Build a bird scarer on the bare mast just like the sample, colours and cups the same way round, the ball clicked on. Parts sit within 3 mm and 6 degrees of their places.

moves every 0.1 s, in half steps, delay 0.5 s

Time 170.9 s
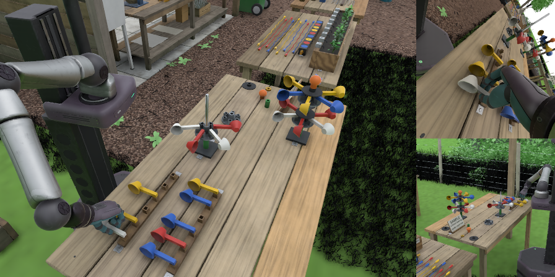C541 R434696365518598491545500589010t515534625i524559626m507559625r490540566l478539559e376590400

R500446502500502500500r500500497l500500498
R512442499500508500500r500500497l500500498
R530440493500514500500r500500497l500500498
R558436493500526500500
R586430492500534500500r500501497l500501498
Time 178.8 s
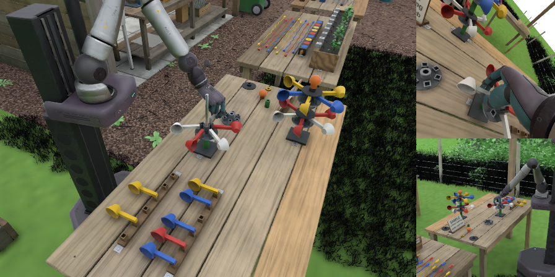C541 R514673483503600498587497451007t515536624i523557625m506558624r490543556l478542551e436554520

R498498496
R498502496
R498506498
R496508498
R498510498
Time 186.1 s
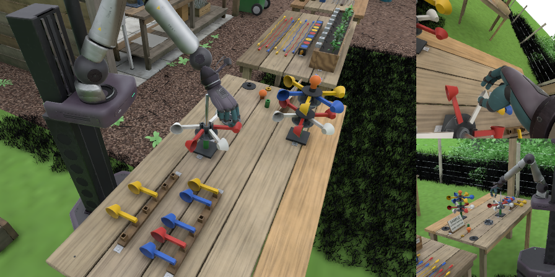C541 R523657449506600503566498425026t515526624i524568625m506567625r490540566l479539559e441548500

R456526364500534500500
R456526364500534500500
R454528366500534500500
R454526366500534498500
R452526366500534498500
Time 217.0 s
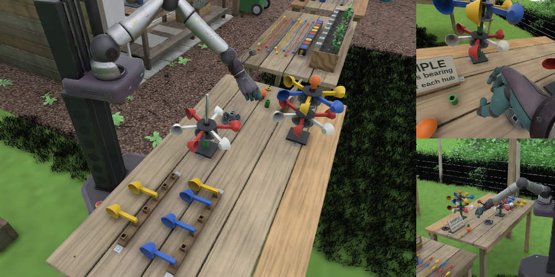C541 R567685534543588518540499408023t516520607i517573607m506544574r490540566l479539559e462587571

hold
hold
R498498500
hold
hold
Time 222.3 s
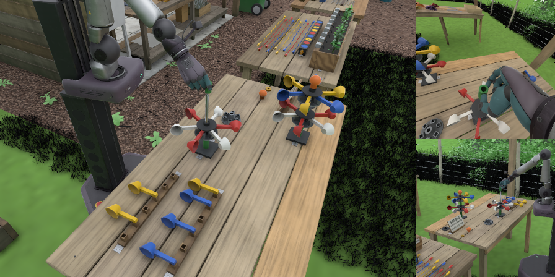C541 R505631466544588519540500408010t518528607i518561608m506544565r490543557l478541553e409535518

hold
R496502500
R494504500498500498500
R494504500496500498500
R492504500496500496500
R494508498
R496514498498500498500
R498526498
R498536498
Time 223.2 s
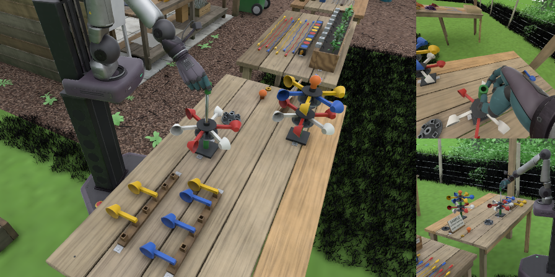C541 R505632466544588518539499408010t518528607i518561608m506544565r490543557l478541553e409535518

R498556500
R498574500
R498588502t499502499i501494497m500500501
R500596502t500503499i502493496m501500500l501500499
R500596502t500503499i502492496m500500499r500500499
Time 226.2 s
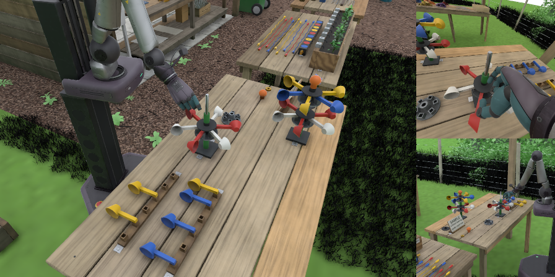C541 R495660480543588521549497413028t516517606i516577607m506544574r490540566l478539560e427538518

R587526610500474500500
R593526607500474500500
R597526605502476500500
R599526603502476502500
R601524599502478500500
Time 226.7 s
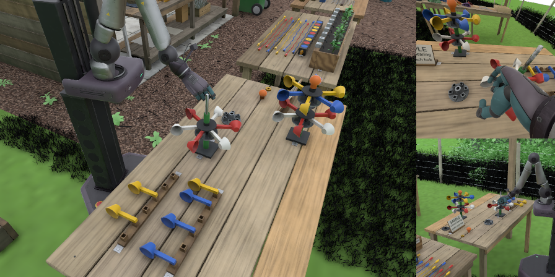C541 R506665504538588529564498423029t516517607i516577607m506544574r490540566l478539560e435541527

R601524597500478500500
R602526595500480500500
R604526595500480500500
R606526595500482500500
R606526593500482500500
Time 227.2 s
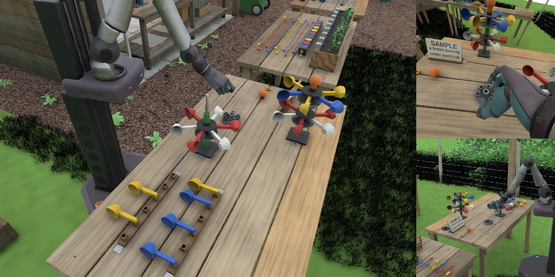C541 R528671529530588536578499437029t516517607i516577607m506544574r490540566l478539560e447549535

R606528593500484500500
R604530591500484500500
R604534593502486500500
R602536593502486498500
R600540593500488498500
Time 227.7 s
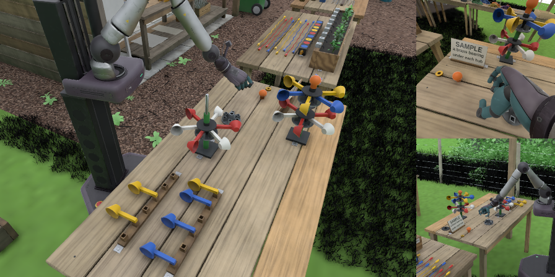C541 R549677549524588540586500449029t516517607i516577607m506544574r490540566l478539560e459560541

R598544593500490498500
R592552591
R584562586500496500500
R565566573
R541562554502498498500
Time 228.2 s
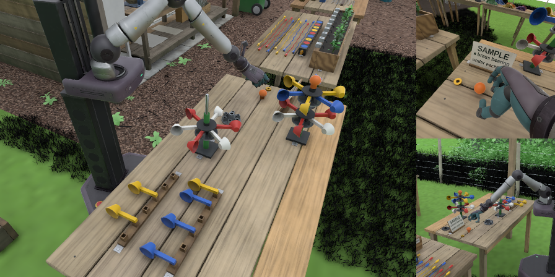C541 R571684568519588543591500458029t516517607i516577607m506544574r490540566l478539560e471576546

R523548531
hold
hold
hold
hold
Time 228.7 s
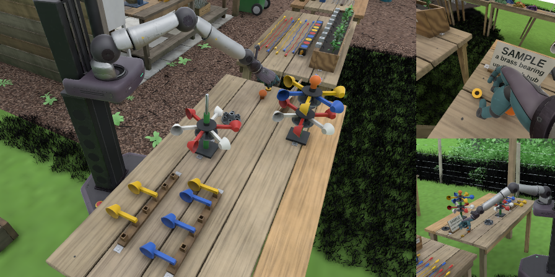C541 R588695585517589543593501462029t516517607i516577607m506544574r490540566l478539560e479602554

hold
hold
hold
hold
R498496496
hold
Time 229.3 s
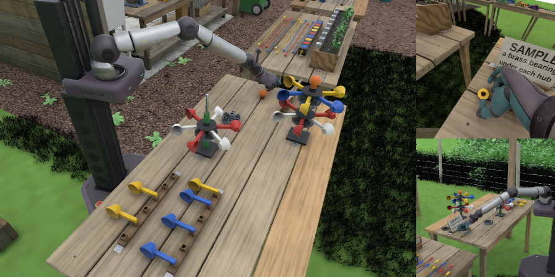C541 R591701589518588544593500463029t516517607i516577607m506544574r490540566l478539560e481612555

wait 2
R498508500498500500500
R500518502
R500530506
R502534506t500505500i501494500
R500530506t501512500i501488501
R500522502i501488500
R498512500t501508500i501495500
Rt499497500
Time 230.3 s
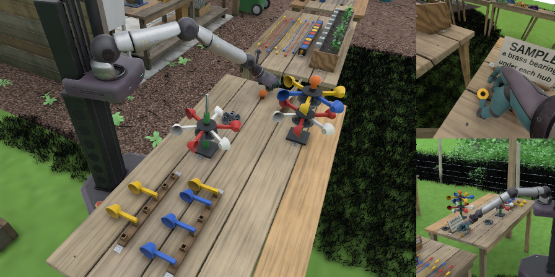C541 R591702589517588543593500463029t516517607i516577607m506544574r490540566l478539560e481614555

Rt499495499i501497498m500500499r500501499l501500499
Rt499496499i501496498m500500497r500500497l501500497
Rt500501499i501495499
R496496500i500497500m500500497r500500497
R496478500m500500497r500500497l500500498
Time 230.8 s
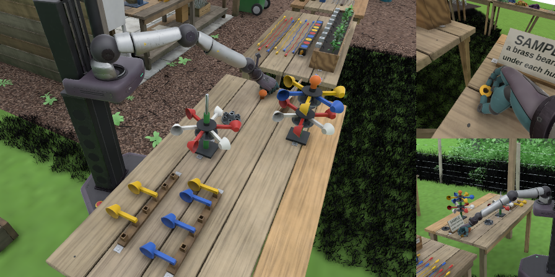C541 R592708590518588543593500463014t517526607i517567608m506544574r490540566l478539560e481620556

R496454498t500502500i500497500m500500497l500500498
R492418490500506500500m500500497r500501498l500501498e494424500
R487390477500512500500l500501498e484398509
R476376457500520500500
R463376438500528500500t500502499i501496498m500500499r499501499l500501499
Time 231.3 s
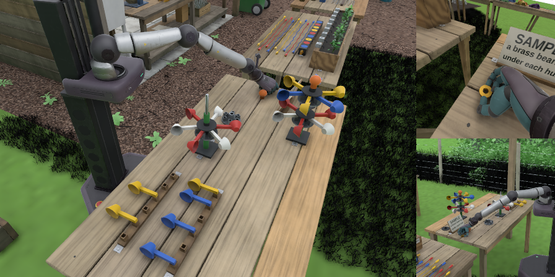C541 R592708590517589543593500463016t517524606i518565607m506544571r490540563l479539557e481621555

R452386418500536500500i501495498m500500498r499501498l500501499
R445396403500542500500
R437408393500544500500r500501499
R433416389500546500500r500501499
R429424384500546500500
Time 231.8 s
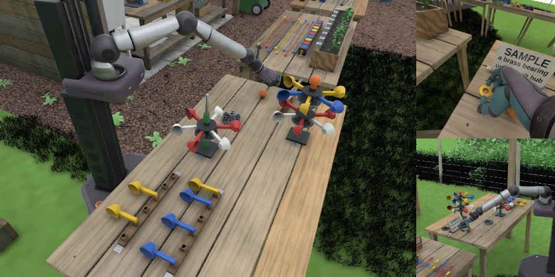C541 R590693587520589542591500458015t517524607i518565608m506544567r490541560l479540554e478605557

R427428384500546500500
R426434382500546500500
R424438382500546500500
R422440382500546500500
R419442384498546502500
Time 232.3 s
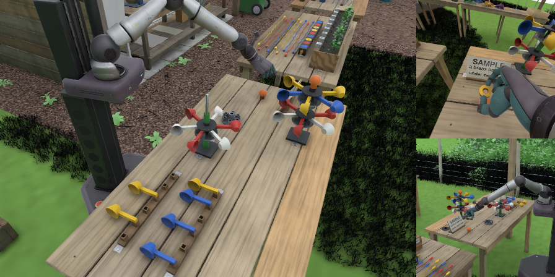C541 R580673568531588535576500434015t517525607i518565608m506544565r490542558l478541553e465582564

R419444384498544502500
R417446384500544500500
R417448384500542500500
R415450384500542500500
R415452386500540500500
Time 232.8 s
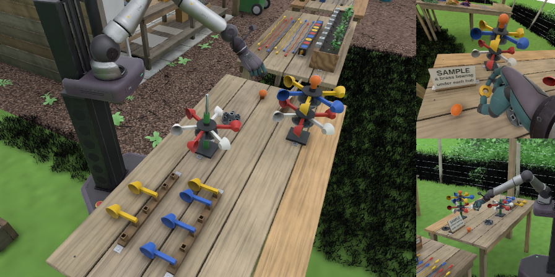C541 R565659544541588524551500414015t517525607i518565608m506544565r490542558l478541553e452571569

R413454386500540500500
R411456386500540500500
R411458386498538502500
R409460388498538502500e483478487
R407464387500538500500e487478483
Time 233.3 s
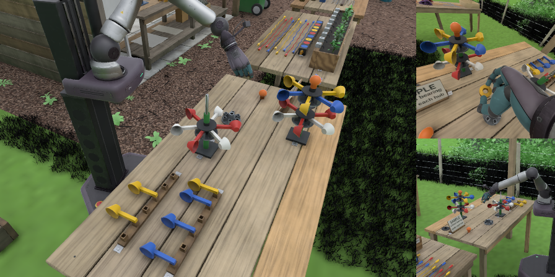C541 R549648520546588511523500403015t517525607i518565608m506544565r490542558l478541553e443565571

R405468387500536500500
R405474387500536500500
R405482389500534500500
R409492398500532500500
R424506416500524500500
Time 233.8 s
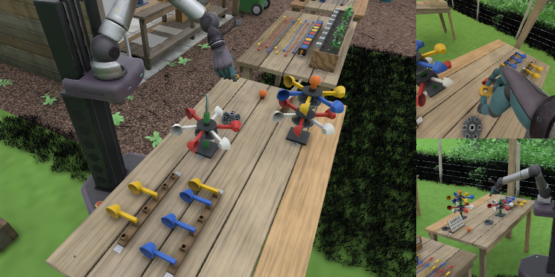C541 R531640496547588498495500400015t517525607i518565608m506544565r490542558l478541553e438560569

R445518441498518500500
R468518466
hold
hold
hold
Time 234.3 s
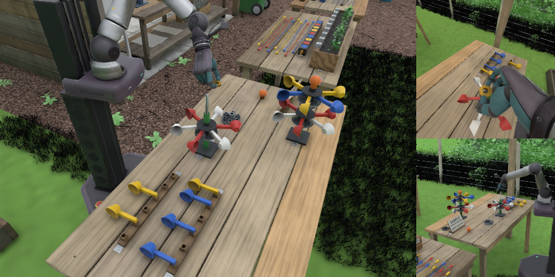C541 R512635473545588487471500404015t517525607i518565608m506544565r490542558l478541553e437556565

hold
hold
hold
hold
R498500500
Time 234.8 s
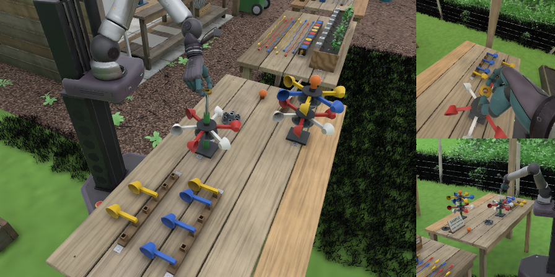C541 R505638466544588482463500407015t517525607i518565608m506544565r490542558l478541553e440557564

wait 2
R496502498
R496506498498500498500
R496510498
R496516498
R496524498
R496536498
R496556498
R498572498
R496578498
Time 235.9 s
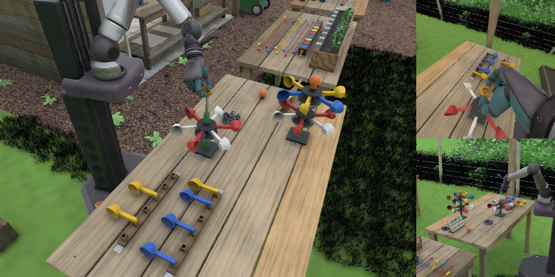C541 R505639466544588482463499407015t517525607i518565608m506544565r490542558l478541553e440558565

R496574498
R496560498
R496544498t500501499i500496498
R498528498t500501500i500499500
R498518500t500499500i500501500
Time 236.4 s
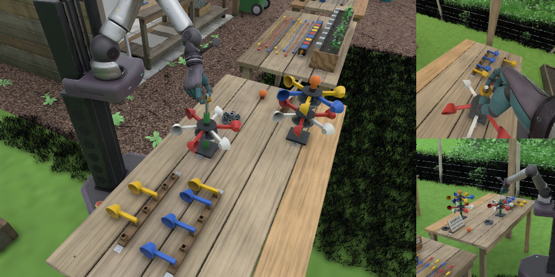C541 R505647466544588481463499407015t517525607i518565608m506544565r490542558l478541553e445562566

Rt499497500i500503500
Rt499494500i500505499
Rt497489502i499513499m500500504r500498503l500498502
Rt499494500i499510499m500500506r500498504l500498503
Rt500498499m500500506r500498504l500499502
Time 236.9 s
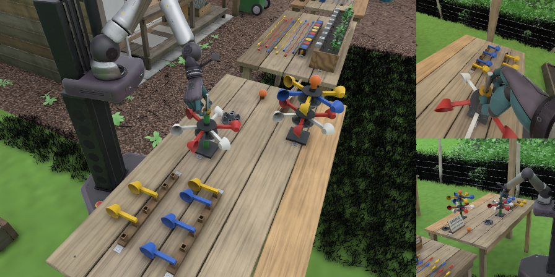C541 R505660466544588481463499407015t517525607i517565608m506544565r490542558l478541553e452568566

Ri499500500m500500505r500498503l501500502
R490494502r500500502
R478482507m500500502r500500502l501500502
R467474522m500500501r500500502
R462470542r500500502l500500502
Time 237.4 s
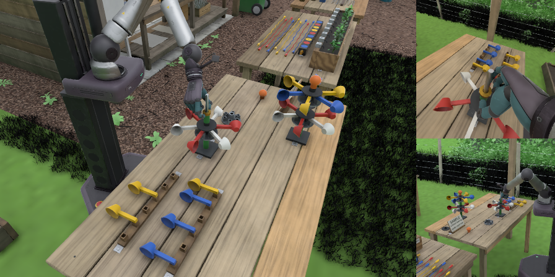C541 R505661466544588481463499407031t515515608i517577608m506544568r490541560l478540555e453569566

R473482571
R491500598r500501501l500500502e433516567
R513520615t500501500i500499500e443536571
R530536622502500500500t500504499i501496499m500500499r500501499l501500500e457550570
R544548618t500502500i500499500m500500501r500500501l501500500e473560563
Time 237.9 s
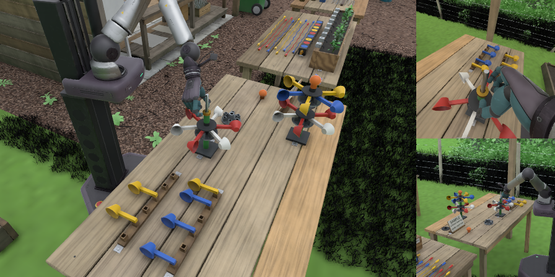C541 R503659467544588481463499407029t516516607i516577608m506544573r490540564l479539557e450567567

R555556615t500503499i500497499m500500499r500500499l500500499e487566553
R563562607t500501500i500500501m500500501r500500501l500500501
R569568599t500501500i500498500m500500499r500500499l500499500
R576574590502500500500t500499500i500500501m500500501r500500501l500500501
R582580578t500499500
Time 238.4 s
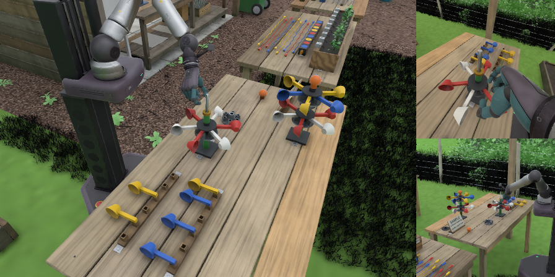C541 R502659486544588481463499407027t516518607i516576607m506544574r490540565l479539559e438571580

R585584560i500501500
R584590542
R571586525
R551574512502500500500
R530552503
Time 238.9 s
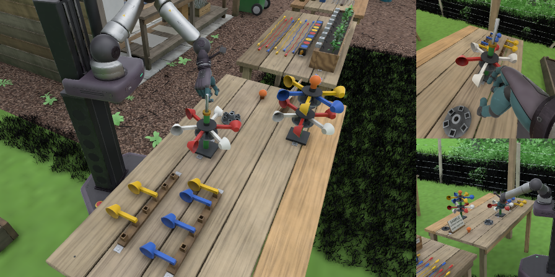C541 R516672508544588482463499407024t516520606i516574608m506544574r490540565l479539559e438586590

R512528499
hold
hold
hold
R502510498
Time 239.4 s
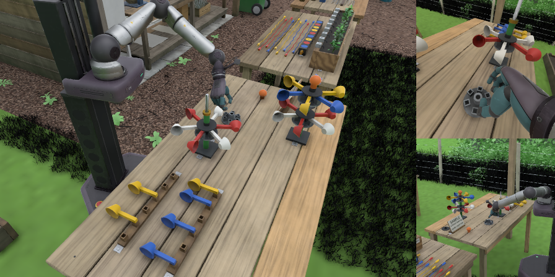C541 R532690518544588482462500407025t516519606i516575608m506544574r490540566l478539560e449603590

R506520498500498500500
R506532498
R506534496t501505500i501494500
R504532496t501511500i501488500
R504522498500500500500i501488500
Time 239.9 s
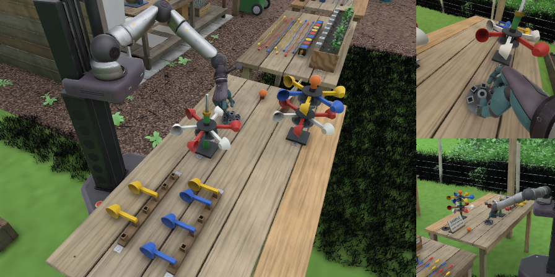C541 R534694518544588482462500407025t516519606i516575608m506544574r490540566l478539560e451605589

R500514498t501507500i501495500
hold
Rt500496499i501497498m500500499r500500499l500500499
Rt499500498i501493497m500500497r500500497l501500497
Rt499503498i501491496
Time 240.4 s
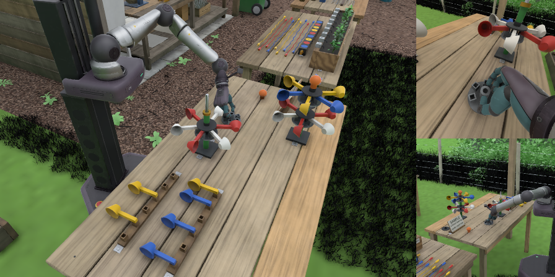C541 R535700517544588483463500407014t517526606i517566608m506544574r490540566l478539560e453610588

R498494498t500506498m500500497r500500497
R498478498t500508497i501491497m500500497r500500497l501500498
R498456494i502490497m500500497l501500498
R497422484500502500500i502489496m500500497r500500497l500500498
R491394472m500500497r500500497l500500498
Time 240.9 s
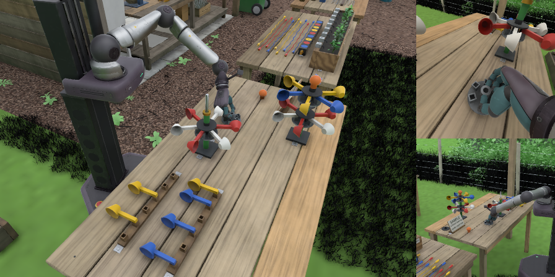C541 R535701517544588483463500407011t517526606i518562607m506544572r490540564l479539558e454611588

R488374461500504500500
R484364453500504500500m500500497r500501497l500501498
R481362447500504500500
R479362443500504500500
R473364439500506500500m500501498r499501499l500501498
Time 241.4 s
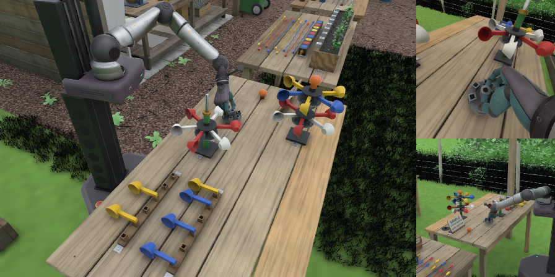C541 R535695516544588482463500407010t517528607i518563609m507544568r490540561l479539555e453607588

R469366434
R465370432500506500500
R459374428500506500500r500502499
R454382422500508500500
R444390415500510500500
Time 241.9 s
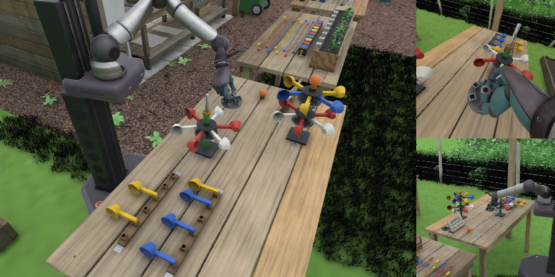C541 R532666506543588482460500408010t517529607i518563609m507544564r490541557l479540552e449589584

R436402407498512500500
R427418400498516500500
R421446398500518500500
R419476400500518500500
R432504419500516498500
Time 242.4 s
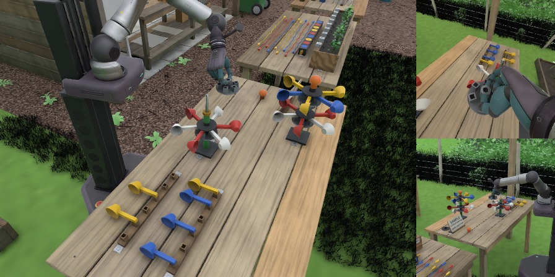C541 R525640492542589480457500410010t517529607i518563609m507545563r490543556l478541551e443572577

R449520439498514500500
R472518467
R485510483
R492504494500502500500
hold
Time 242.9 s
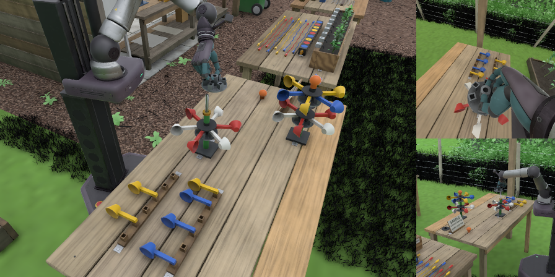C541 R511627474540589476448500415010t517529607i518563609m507545563r490543556l478541551e440562570

hold
R498498498
R498500498498500500500
R498502498494502500500
R500508498492502502500
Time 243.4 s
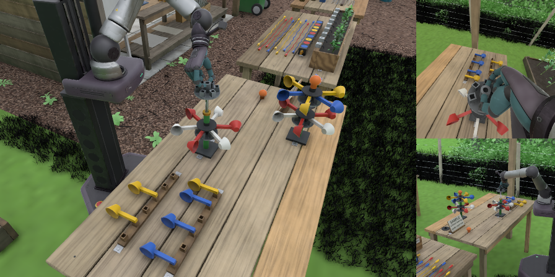C541 R505630466538588473443499418010t517529607i518563609m507545563r490543556l478541551e443563568

R500514500
R498520500
R496530498
R496544498
R498564498
R496572498
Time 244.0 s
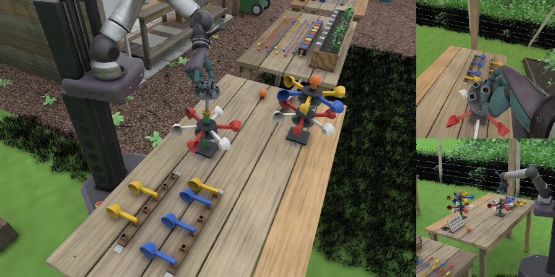C541 R505631466537588470442497419010t517529607i518563609m507545563r490543556l478541551e444565570

R496566498
R496552498
R496542500
R496532498t500503498i501494497
R498522500t500500499i500499500
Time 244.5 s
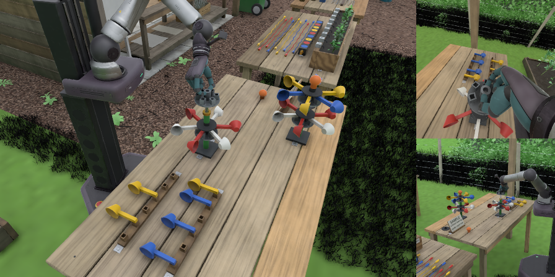C541 R505640466537588469442496419010t517529607i518563609m507545563r490543556l478541551e447569571

R498512498t500498500i500502500
Rt500495501i500504500
Rt499490501i499512499m500499503r500499502l500499501
Rt499490500m500500506r500500504l501498505
Rt499496499i499507499m500500506r500499504l500499504
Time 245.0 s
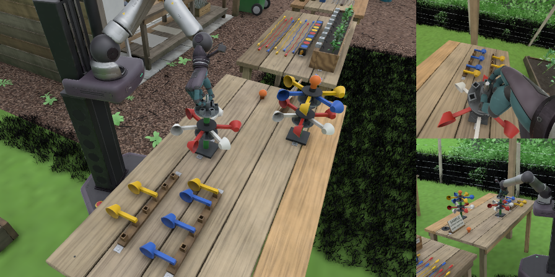C541 R505650466537588469442496419010t517529607i518563609m507545563r490543556l478541551e452574572

Ri499501499m500500506r500498506l500499503
R498498500m500499505r500498505l500500502
R492492504m500499504r500499504
R484484509l501500502
R473474517r500500502
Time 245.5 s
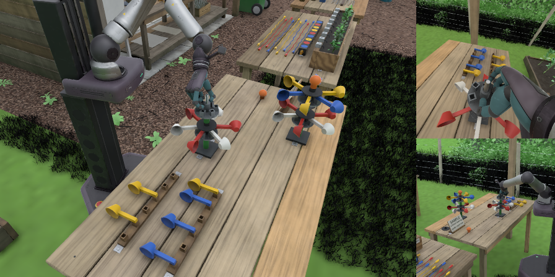C541 R505651466537588469442496419027t516518607i517575608m507544567r490542559l479540554e453574572

R467466520m500500501l500500502
R467466516502500500500l500500502
R472472509
R480482503502500502500
hold
